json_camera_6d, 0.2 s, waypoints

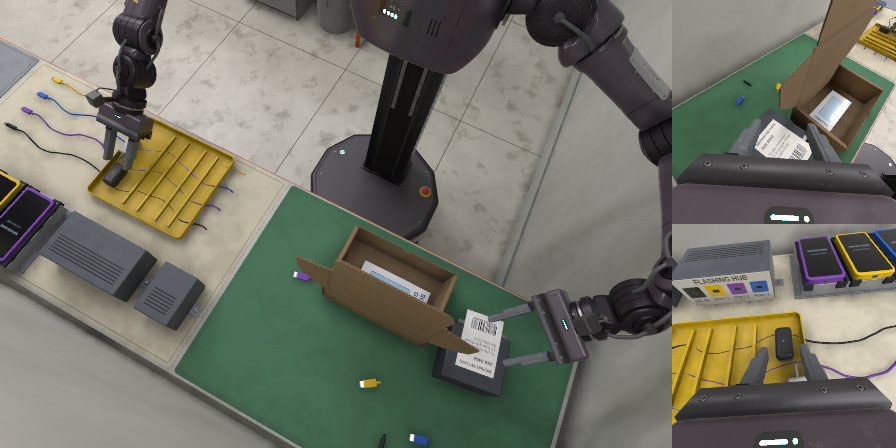R -508 -150 965, -37 85 37, -89 -44 13, 45. L 293 202 725, -76 38 52, -21 -91 35, 65. Base. Camera 910, 5 -37 -93
{"right": {"position": [-0.508, -0.150, 0.965], "rotation": [-0.275, 0.281, -0.919, -0.888, -0.442, 0.130], "gripper": 0.045}, "left": {"position": [0.293, 0.202, 0.725], "rotation": [-0.609, -0.160, -0.777, -0.211, -0.911, 0.353], "gripper": 0.065}, "base": [0.000, 0.000, 0.000]}

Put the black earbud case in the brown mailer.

{"right": {"position": [-0.513, -0.138, 0.971], "rotation": [-0.276, 0.281, -0.919, -0.886, -0.444, 0.131], "gripper": 0.038}, "left": {"position": [0.293, 0.203, 0.725], "rotation": [-0.609, -0.159, -0.777, -0.211, -0.912, 0.353], "gripper": 0.065}, "base": [0.000, 0.000, 0.000]}
